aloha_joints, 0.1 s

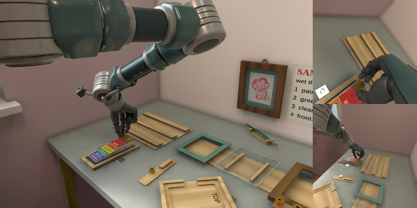R joints 85 66 -120 115 -150 64 -75, 484 -294 57, -1 1 -100, 87 -49 -1, 20, tips 15 29 124, 24 64 125, 7 65 125, -10 40 66, -22 39 60. Torso joints 742. Base. Camera -308 -279 449, 92 -17 -35, -19 -98 -4
[1.480, 1.148, -2.091, 2.016, -2.620, 1.111, -1.308, 0.21, 0.015, 0.029, 0.124, 0.024, 0.064, 0.125, 0.007, 0.065, 0.125, -0.010, 0.040, 0.066, -0.022, 0.039, 0.060, 0.742, 0.000, 0.000, 0.000]

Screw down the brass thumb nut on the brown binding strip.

[1.518, 1.259, -2.135, 1.993, -2.637, 0.748, -1.723, 0.19, 0.015, 0.032, 0.124, 0.024, 0.062, 0.125, 0.007, 0.062, 0.125, -0.010, 0.040, 0.066, -0.021, 0.039, 0.059, 0.742, 0.000, 0.000, 0.000]
